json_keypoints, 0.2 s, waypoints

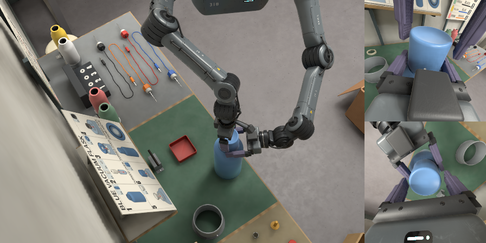R 574 -62 306, 2 6 -100, 93 -36 0, 92. L 574 -63 252, -4 -99 -17, -100 4 0, 86. Camera 1210 -149 1627, -48 -6 -88, 4 100 -9
{"right": {"points": [571.0, -68.6, 426.1, 521.3, -41.7, 306.4, 625.8, -81.8, 306.3]}, "left": {"points": [579.1, 55.3, 272.3, 521.1, -60.7, 252.1, 627.4, -65.2, 252.5]}}

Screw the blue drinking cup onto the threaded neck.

{"right": {"points": [572.3, -61.6, 425.5, 521.1, -40.5, 305.2, 625.6, -80.4, 305.8]}, "left": {"points": [579.1, 55.7, 270.8, 523.4, -60.4, 250.2, 625.3, -64.5, 250.8]}}
